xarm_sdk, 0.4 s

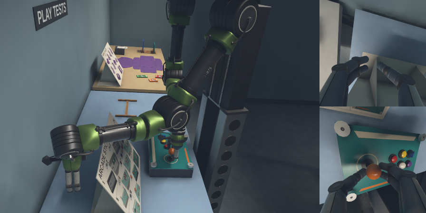R 177 97 107, -5 -38 -93, -12 -92 38, 26, tips 0 -21 145, 12 22 147, -12 22 146. L 610 293 191, 0 0 -100, -8 -100 0, 18, tips 0 18 145, 12 -17 146, -12 -17 146. Base. Camera 577 943 820, -31 -83 -46, -95 31 8
right.set_servo_cartesian([177.2, 97.5, 106.6, 157.7, -0.2, -7.6])
right.set_gripper_position(174)
right.move_thumb(0.0, -21.4, 145.0)
right.move_index(11.5, 21.6, 146.5)
right.move_middle(-11.5, 21.5, 146.2)
left.set_servo_cartesian([610.0, 293.3, 191.5, -180.0, 0.3, -4.8])
left.set_gripper_position(124)
left.move_thumb(0.0, 18.1, 145.2)
left.move_index(11.5, -17.5, 146.5)
left.move_middle(-11.5, -17.3, 146.5)
base.move(0.0, 0.0, 0.0)

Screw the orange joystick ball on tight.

right.set_servo_cartesian([176.9, 97.8, 107.2, 157.8, 0.0, -2.5])
right.set_gripper_position(206)
right.move_thumb(0.0, -24.5, 145.2)
right.move_index(11.5, 24.8, 146.7)
right.move_middle(-11.5, 24.5, 146.4)
left.set_servo_cartesian([610.1, 293.4, 191.4, -179.9, 0.3, -4.8])
left.set_gripper_position(122)
left.move_thumb(0.0, 17.7, 145.1)
left.move_index(11.5, -17.6, 146.4)
left.move_middle(-11.5, -16.9, 146.4)
